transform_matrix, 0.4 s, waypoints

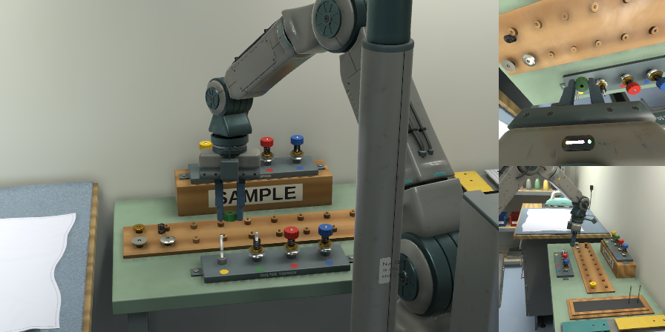R 526 200 89, -14 5 -99, -22 -98 -2, 25. Base. Camera -845 465 791, 90 -20 -40, -22 -97 -2
matrix: 0.965 -0.218 -0.145 0.526 -0.213 -0.976 0.048 0.200 -0.152 -0.016 -0.988 0.089; gripper: 0.025
base: 0.000 0.000 0.000

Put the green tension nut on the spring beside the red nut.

matrix: 0.996 -0.091 -0.005 0.472 -0.090 -0.996 0.008 0.164 -0.006 -0.007 -1.000 0.094; gripper: 0.000
